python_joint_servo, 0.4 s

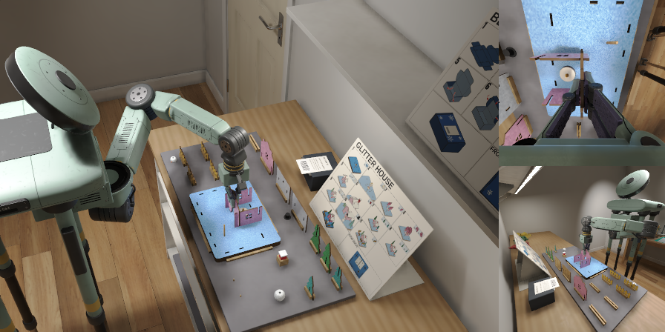R joints -65 107 76 125 68 92 28, 598 -7 124, 0 0 -100, -100 1 0, 3. Torso joints 617. Base. Camera 173 -1180 1405, 28 69 -67, 93 -36 2
arm.servo_j([-1.131, 1.864, 1.327, 2.179, 1.195, 1.599, 0.490])
arm.gripper.move(0.003)
torso.move(0.617)
base.move(0.000, 0.000, 0.000)

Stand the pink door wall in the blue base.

arm.servo_j([-1.132, 1.859, 1.334, 2.186, 1.202, 1.594, 0.487])
arm.gripper.move(0.000)
